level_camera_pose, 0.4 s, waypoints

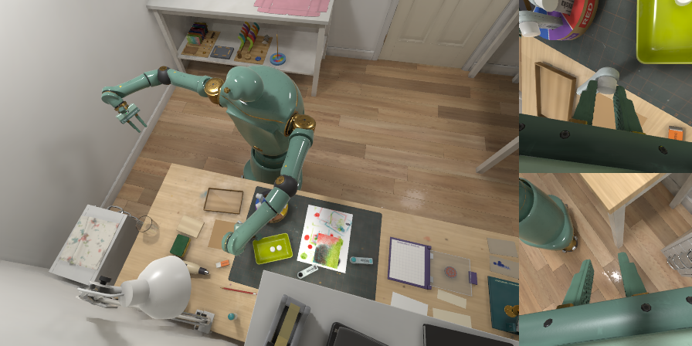R -735 1125 883, 44 82 -37, -64 0 -77, 34. L -173 1196 317, 5 90 43, -12 43 -90, 23. Base. Camera 2060, -8 89 46, 100 9 0
R316781471544582463436500423034 L457799329505590543488543410023 B500500500

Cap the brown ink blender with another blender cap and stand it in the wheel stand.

L473792321510589545545536418000
